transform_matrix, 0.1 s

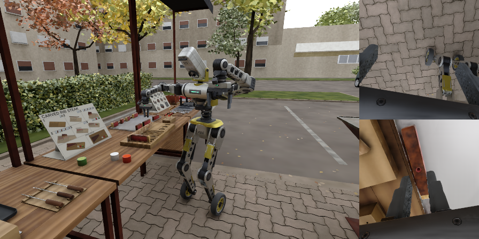R 255 -451 90, 0 0 -100, 35 -94 0, 22. L 465 419 322, 0 0 -100, 0 -100 0, 110. Base. Camera 1380 937 518, -73 -63 -26, -65 76 -1
right matrix: 0.938 0.346 0.000 0.255 0.346 -0.938 -0.002 -0.451 -0.001 0.002 -1.000 0.090; gripper: 0.022
left matrix: 1.000 0.002 0.000 0.465 0.002 -1.000 0.000 0.419 0.000 0.000 -1.000 0.322; gripper: 0.110
base: 0.000 0.000 0.000

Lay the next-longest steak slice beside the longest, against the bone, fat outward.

right matrix: 0.939 0.345 -0.002 0.257 0.345 -0.939 -0.002 -0.450 -0.003 0.001 -1.000 0.068; gripper: 0.032
left matrix: 1.000 0.002 0.000 0.465 0.002 -1.000 0.000 0.419 0.000 0.000 -1.000 0.323
